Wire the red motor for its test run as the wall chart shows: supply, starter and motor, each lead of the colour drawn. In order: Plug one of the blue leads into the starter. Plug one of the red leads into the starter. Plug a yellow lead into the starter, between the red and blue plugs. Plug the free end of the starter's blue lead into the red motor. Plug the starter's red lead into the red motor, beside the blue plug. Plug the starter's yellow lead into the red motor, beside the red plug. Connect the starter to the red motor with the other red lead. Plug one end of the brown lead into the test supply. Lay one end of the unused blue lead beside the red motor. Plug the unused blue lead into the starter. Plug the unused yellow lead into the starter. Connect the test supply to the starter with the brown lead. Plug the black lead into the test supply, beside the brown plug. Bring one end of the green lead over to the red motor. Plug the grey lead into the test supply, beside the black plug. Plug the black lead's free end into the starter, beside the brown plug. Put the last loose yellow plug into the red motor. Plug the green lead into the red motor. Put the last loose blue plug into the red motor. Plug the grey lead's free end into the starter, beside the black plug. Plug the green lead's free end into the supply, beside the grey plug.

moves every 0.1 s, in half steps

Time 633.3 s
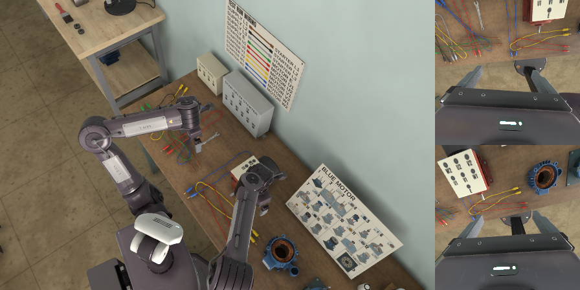C561 R533796356500600500544500410110e507711276 L473781413500600500544500410110e406716379

R498498496 L498498496
R498496496 L498494496
R498486496e500490504 L498486496e504488503
R498474496e503476505 L500474496e503474505
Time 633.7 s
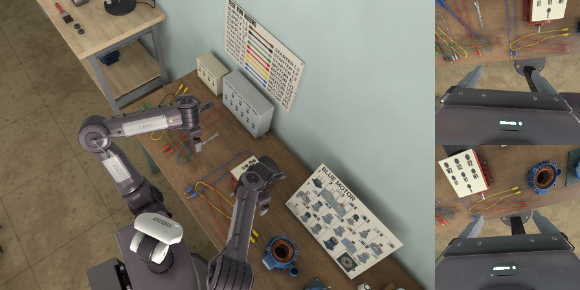C561 R533794356500600500544500410110e507710276 L473779413500600500544500410110e406715378

R500464496e503466505 L500464496e503464505
R500456496e500462504 L498456496e504458500
R498446496e496460502 L498446496e509452496
R498450496e499460503 L498450496e508456498
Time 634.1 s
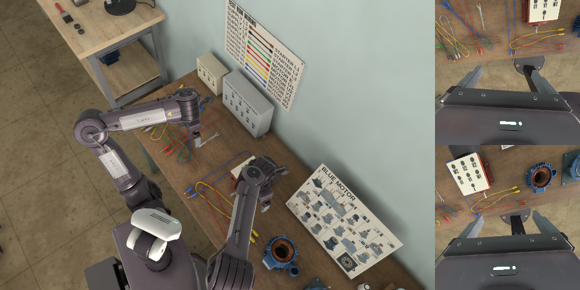C561 R533783356500600500544500410110e506701275 L473769413500600500544500410110e406706378

R499458498e501462506 L499458498e504460503
R499462498e501462506 L499460498e504460503
R499460498e502462504 L499458498e504460503
R498458496e502462504 L498458496e504460503
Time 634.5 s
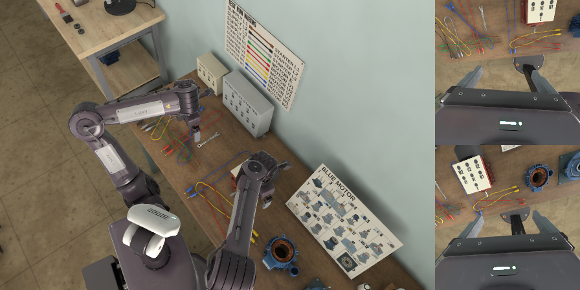C561 R533774356500600500544500410110e506692275 L473760414500600500544500410110e406696378

R498458496e502462504 L500458496e504460503
R500458496e500462504 L500458496e504460503
R500460496e500462504 L498458496e504460503
R498462496e503462505 L498460496e504460503
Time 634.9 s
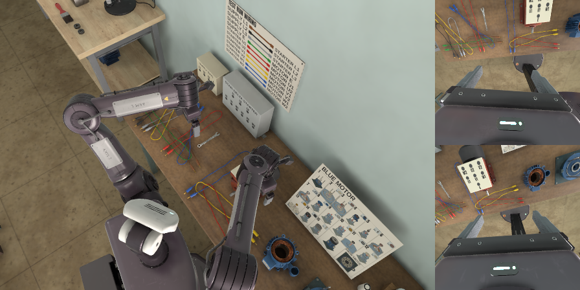C561 R533765356500600500544500410110e506683275 L473751413500600500544500410110e406687378

R498460496e503462505 L498460496e502460504
R498458496e502462504 L498458496e504460503
R498458496e500462504 L498458496e504460503
R498462496e503462505 L498460496e504460503
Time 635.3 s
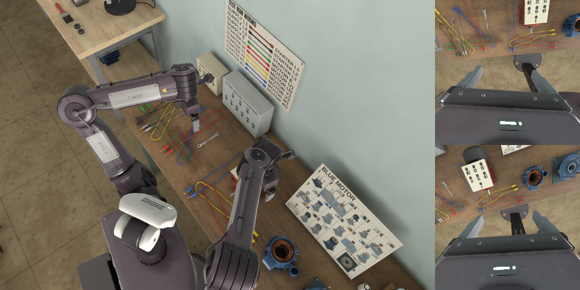C561 R533756356500600500544500410110e506674275 L473742413500600500544500410110e406678378

R500470496e505464506 L498468496e500464509
R498480496e505476506 L498480496e500476509
hold
hold
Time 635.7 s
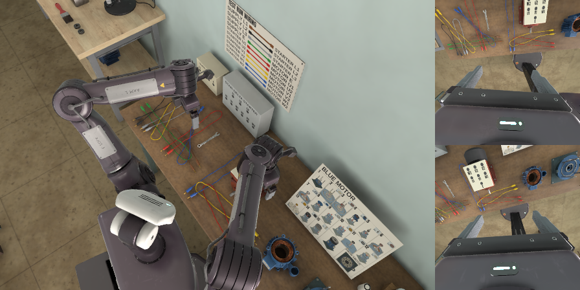C561 R533753356500600500544500410110e507669276 L473739413500600500544500410110e406673379

L500498496
hold
hold
B500501499
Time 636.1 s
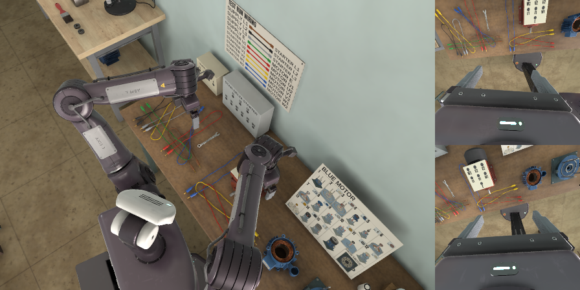C561 R533753356500600500544500410110e507669276 L474739413500600500544500410110e406673379

B498506496
B494516490
R496498500 B490527483
B486536477
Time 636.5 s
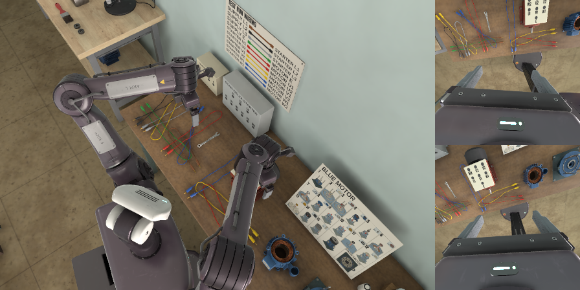C561 R531753357499600500541500409110e501669279 L474738416500600500542500409110e403673385

B484543474
B483546472
B484547471
B485544472
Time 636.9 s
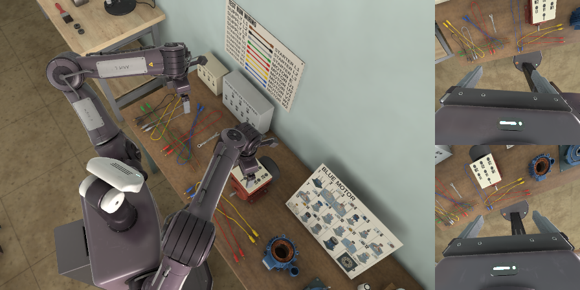C561 R519753366500600500534499406110e485669289 L467739430500600500534499406110e397673403

B486539474
B488532479
B492523485
B495513492
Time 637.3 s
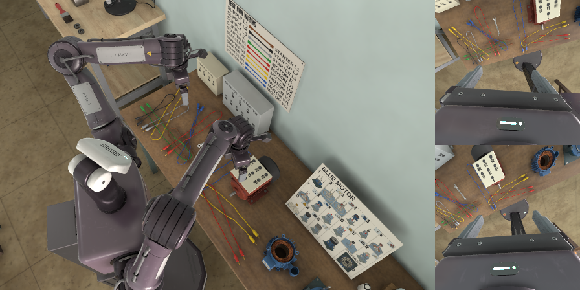C561 R514753372500600500527500404110e474669297 L466739440500600500527500404110e394673417

hold
hold
hold
hold
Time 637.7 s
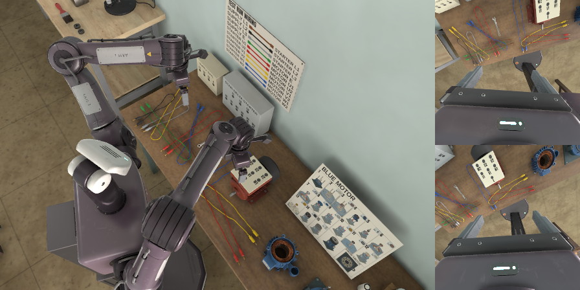C561 R514753371500600500527500404110e473669297 L467738438500600500527500404110e393673418

hold
hold
hold
hold
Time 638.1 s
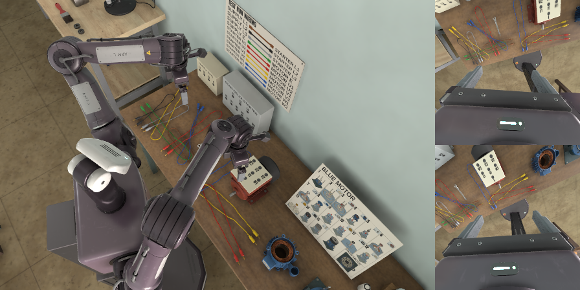C561 R513753373500600500527500404110e473669298 L466739440500600500527500404110e393673418

hold
hold
hold
R497498499500502500500
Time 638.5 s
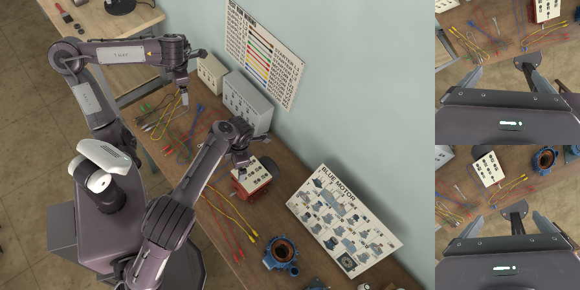C561 R514753372500600500527500404110e473669298 L466738439500600500527500404110e393673418

R497498499502506499500
R499498498502510499500
R501498497503514501500
R503498496504518500500
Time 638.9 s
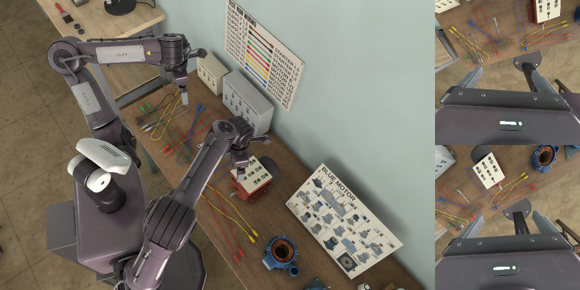C561 R514753373500600501518501402110e474669297 L466739439500600500527500404110e393673418

R505498496506522499500
R505496496506526499500 L498498496
R505496497507530501500e508502494
R507496496507534501500
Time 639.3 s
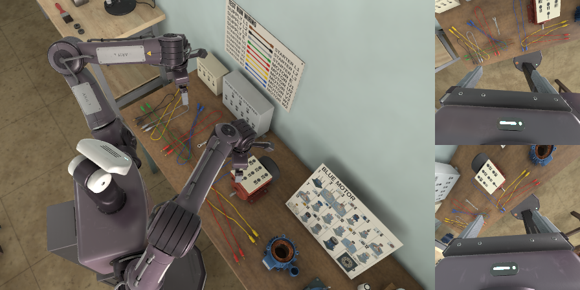C561 R516753372501600506496506400110e476669294 L466739439500600500527500404110e393673418

R509496496507538501500
R510496497510542502500
R512496497511544504500e517502485
R513496494511548504500e514502484
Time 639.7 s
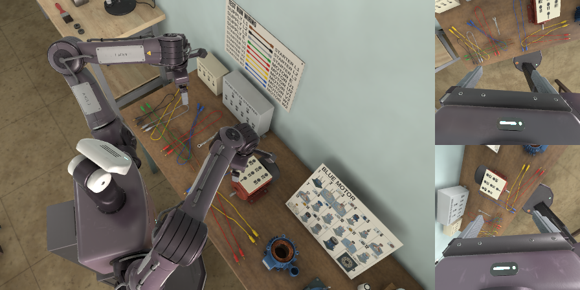C561 R519752372502599513464513408110e480669290 L466738439500600500527500404110e393673418

R514494493511552504500e518504482
R514494493512556505500e521506479
R516494492512558507500e521508479
R518494491513562509500e522508476
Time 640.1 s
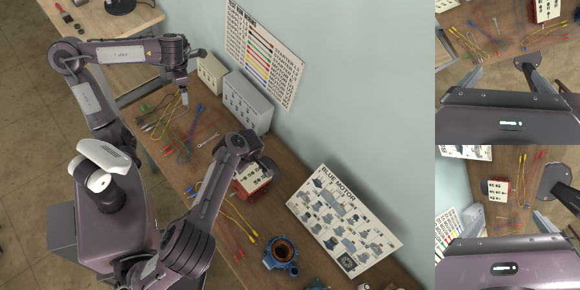C561 R523751371504598520427517434110e484670285 L466739439500600500527500404110e393673418

R519494489513564509500e523508473
R521492488514566511500e523510473
R522494485515568513500e522512472
R523494484516572514500e523512469
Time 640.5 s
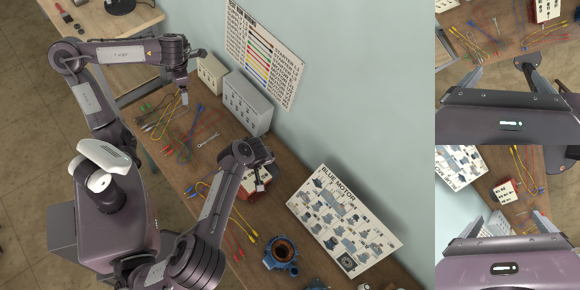C561 R528750369508596528403514482110e488672278 L466739439500600500527500404110e393673418

R525492483518574514500e523514469
R526494481519574515500e523516469
R527496478518574518500e522516467
R528494475520576519500e520516468
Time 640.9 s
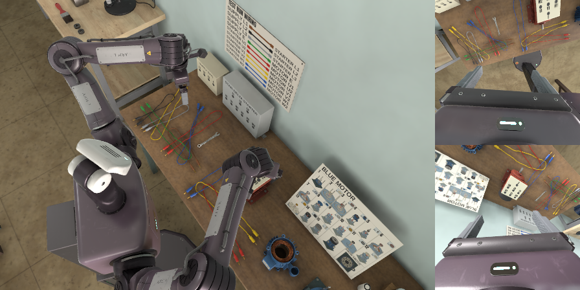C561 R534749365515593535408500539110e493675270 L466738439500600500527500404110e393673418

R529494472521578521500e519518466
R531494472521578521500e519520466
R530496470522578523500e519522466
R531498467524578522500e516522465
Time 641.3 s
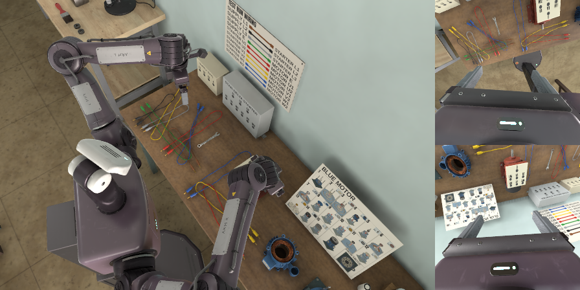C561 R541748360521590539442479579110e497679261 L466738439500600500527500404110e393673418

R532498464524578522500
R530498461525578523500
R529498459527578523500
R531498458527576523500
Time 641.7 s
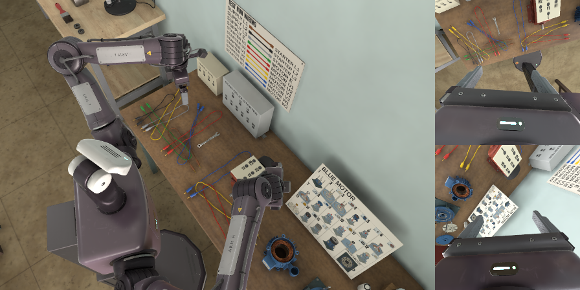C561 R549748351531586541509454589110e500685252 L466738439500600500527500404110e393673418

R530500456529574523500e507522468
R529500455529574523500
R526500454528572522500
R526502454529572519500
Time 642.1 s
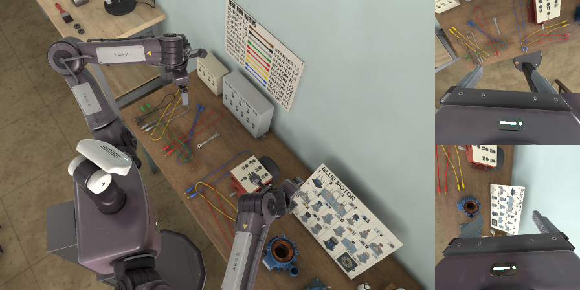C561 R556748341540583540561444556110e501690244 L466738439500600500527500404110e393673418

R525502452529570519500
R525502450529566519500
R523502451531564518500
R521504452530562516500
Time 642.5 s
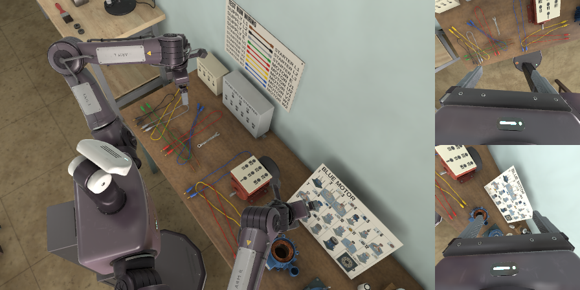C561 R562749331548580537585447504110e501696237 L466738439500600500527500404110e393673418

R518504451529560515500
R518502451529558513500
R517504454529556513500
R514504455528552511500
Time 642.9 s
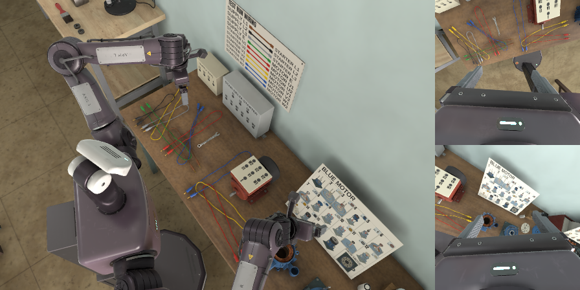C561 R566750321555577531581461456110e500701231 L466738439500600500527500404110e393673418

R512502456527548509500
R510504457525546510500
R509504460524542508500
R507502461521540506500
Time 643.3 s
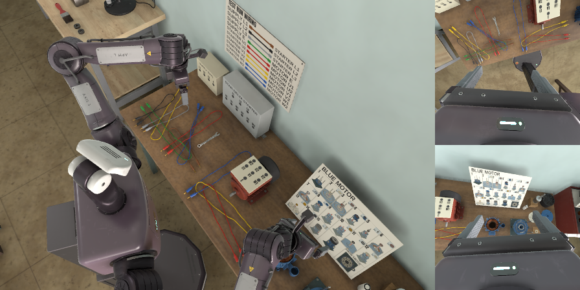C561 R569751311560576526562477425110e499705226 L466738439500600500527500404110e393673418

R507502463521536506500
R507502468520532504500
R504502471517528503500
R503502474515526504500
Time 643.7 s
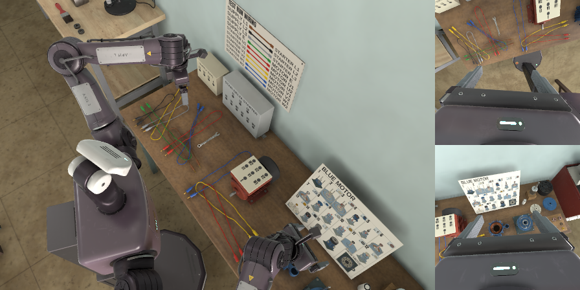C561 R570752305564574522542491410110e497708223 L466738439500600500527500404110e393673418

R502502477513522503500
R501500479510518502500
R499500485509516500500
R499500489507512501500
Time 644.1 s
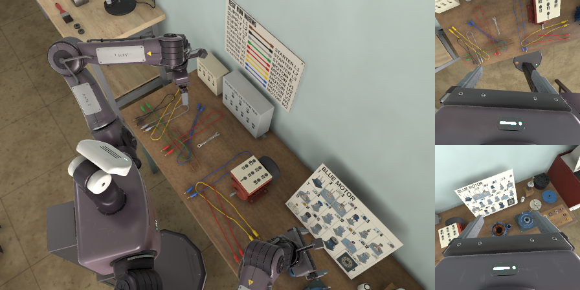C561 R571752301565573519529499404110e496710221 L466738439500600500527500404110e393673418

R498500492504508500500
R499498494
hold
R497498499
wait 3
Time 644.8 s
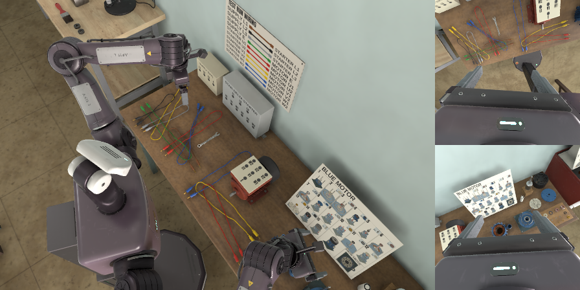C561 R571752300566573518527500404110e496710221 L466738439500600500527500404110e393673418

hold
R495498498
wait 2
R497498499
L497500499
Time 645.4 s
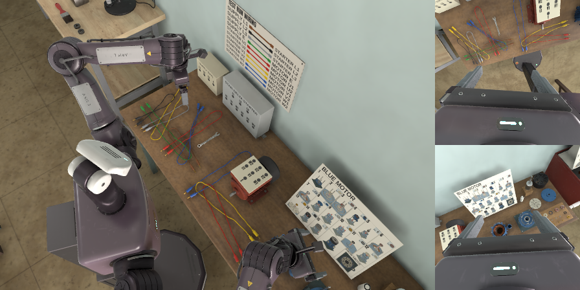C561 R571752300566573518527500404110e496710221 L466738439500600500527500404110e393673418

R497498499 L495504503
L491510504496502497500
L488518508494506496500
L486526512492508497500
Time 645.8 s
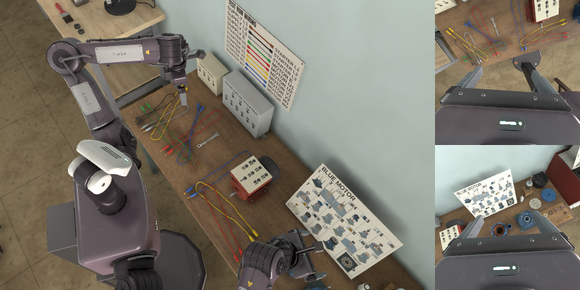C561 R571752300566573518527500404110e496710221 L465742440501600496524496403110e391675420

L486536512489508496500e491528531
L486544512488512495500e486538540
L487552509488516495500e485544543
L487562502486518494500e486550545
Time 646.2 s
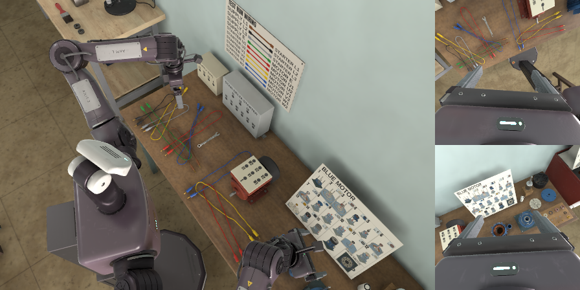C561 R571752300566573518527500404110e496710221 L462753443504599487514486402110e387683428

L488572495483522493500e488558548
L495580485480526492500e492566551
L500584473480530492500e499574552
L505588460481534489500e507580550
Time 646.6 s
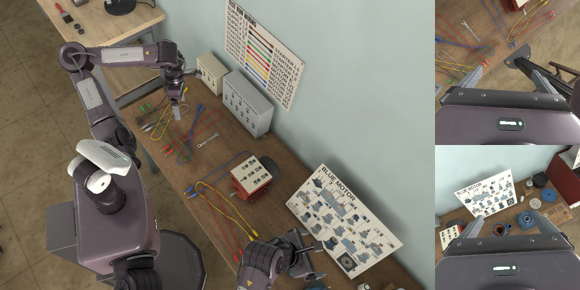C561 R571752300566573518527500404110e496710221 L462771439506595470491471405110e385698438

L511590446480538487500e515584548
L517588429480542487500e526588548
L521584416481546485500e535592543
L524578404483550484500e542588540
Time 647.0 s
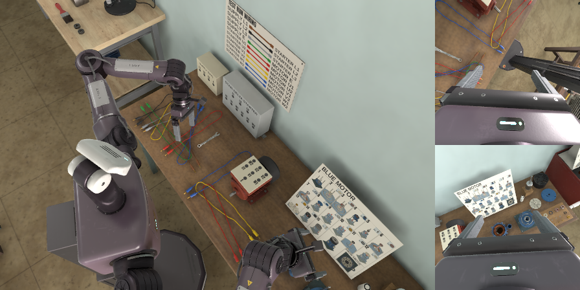C561 R571752300566573518527500404110e496710221 L466791423503589454457460419110e389718448

L522570391482554482500e556586533
L521562383484558481500
L514552379485560478500
L507544378485560478500e578572513
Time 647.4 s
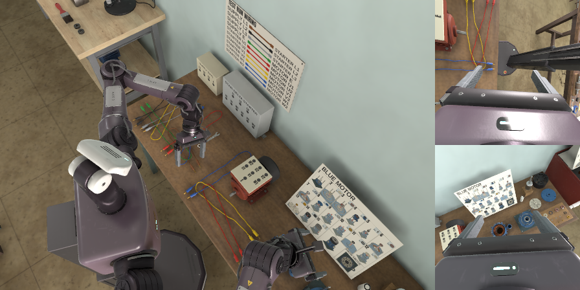C561 R571752300566573518527500404110e496710221 L471805397492583444421461453110e403736454

L500536377487562478500e588558506
L495528385490562476500e591548500
L485524392491560478500e592542493
L477518402494558478500e590532487
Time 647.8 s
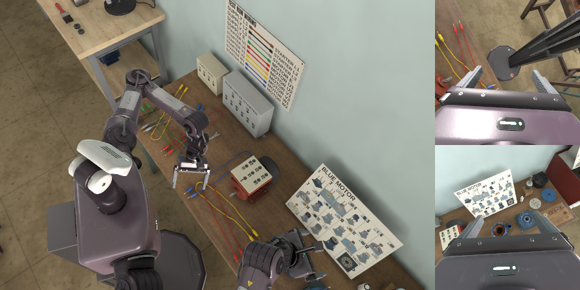C561 R571752300566573518527500404110e496710221 L469811372479581445403474499110e422747454

L471516414494556478500e585524483
L468516426495554480500e582520477
L467514438497550481500e575512476
L466512450497548481500e568506475
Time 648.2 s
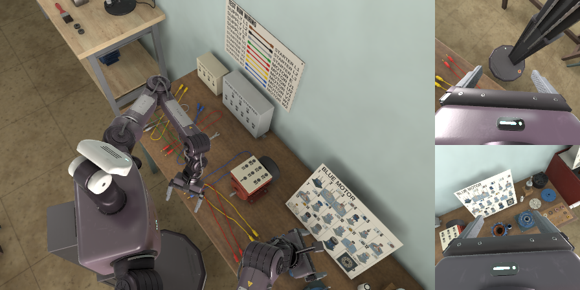C561 R571752300566573518527500404110e496710221 L462815356470583453409490540110e440752450

L465510461497542486500e558498478
L468510471498536487500e551496477
L472508478499532489500e543498479
L477508485500526491500e536496482
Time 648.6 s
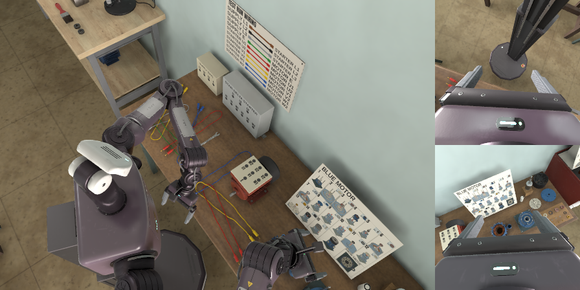C561 R571752300566573518527500404110e496710221 L457817350466585460421497561110e452751445

L481506489501518493500e527496487
L488504493500512496500e519498489
L492500497499508498500
hold
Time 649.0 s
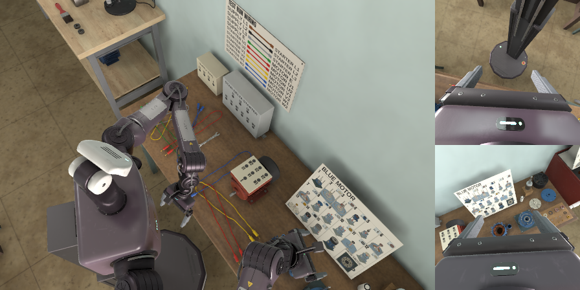C561 R571752300566573518527500404110e496710221 L454818348465587464428500570110e456751443

hold
L498500501
hold
hold
L496500500
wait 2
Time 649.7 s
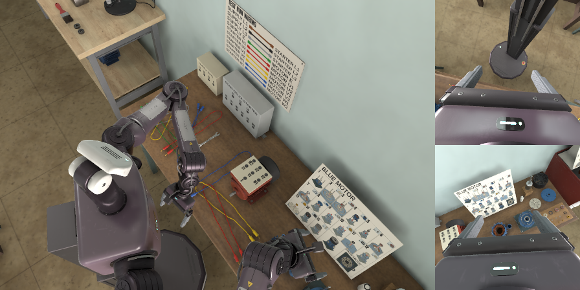C561 R571752300566573518527500404110e496710221 L454818348465587464428500570110e456751443

L497500504500500500460
L499508512500500500460e495488507
L500522522500500500460e486482513
L503540543e469490519
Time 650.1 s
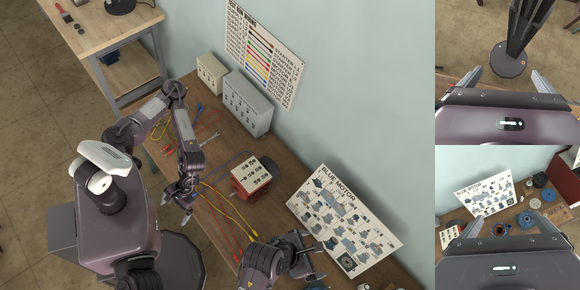C561 R571752300566573518527500404110e496710221 L454821351465587464428500570110e454749444

L507556559e454500525
L507568573499500498460
L508576581501500497460
L509580582502500499460
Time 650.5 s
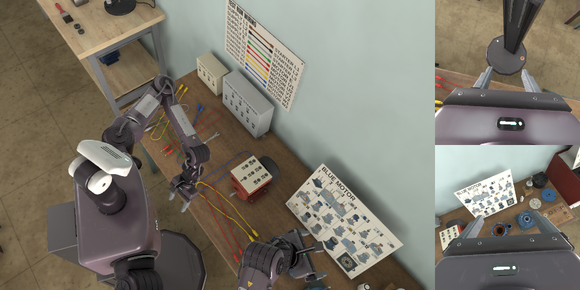C561 R571752300566573518527500404110e496710221 L456835366465587464428500570057e443750449

L510578580500500500467
L509576578
L510574575
L509566569
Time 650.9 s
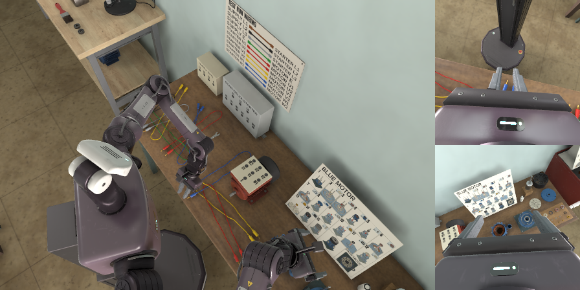C561 R571752300566573518527500404110e496710221 L459853384465586464428500570024e437752451

L508560561
L507552550e511508495
L505544542
L506530530
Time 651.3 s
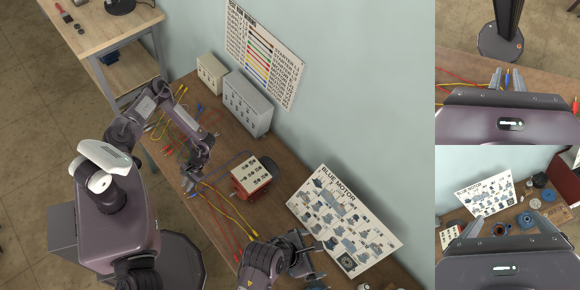C561 R571752300566573518527500404110e496710221 L461865396465586464428500570024e438755450

L502518517502500499500
L499508507
hold
hold
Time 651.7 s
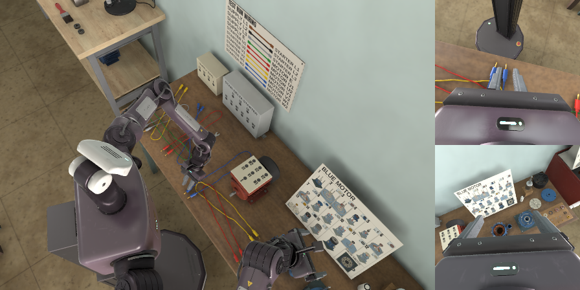C561 R571752300566573518527500404110e496710221 L461868398465587464428500570024e439755449

hold
hold
L499498498
L499496498
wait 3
